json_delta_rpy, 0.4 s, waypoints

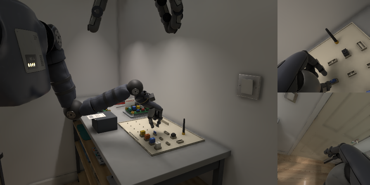R 400 -270 454, 0 0 -100, 100 0 0, 96, tips 15 -12 123, 21 106 124, 4 106 125, -13 107 122, -28 104 102. L 524 292 59, 0 0 -100, -87 -49 0, 6, tips 15 -32 124, 16 -62 126, 6 -44 74, -10 -40 66, -22 -39 60. Base. Camera 390 -574 414, 6 97 -21, 100 -6 0

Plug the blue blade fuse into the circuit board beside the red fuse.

{"right": {"position": {"x": -0.2, "y": 0.2, "z": 0.1}}, "left": {"position": {"x": 0.0, "y": -0.6, "z": -28.6}, "thumb": {"thumb_x": 0.1, "thumb_y": 0.2, "thumb_z": 0.0}, "index": {"index_x": -0.1, "index_y": -0.5, "index_z": 0.1}, "middle": {"middle_x": -0.5, "middle_y": 0.1, "middle_z": 0.0}, "ring": {"ring_x": 0.1, "ring_y": -0.1, "ring_z": -0.3}, "little": {"little_x": 0.2, "little_y": 0.0, "little_z": 0.1}}}
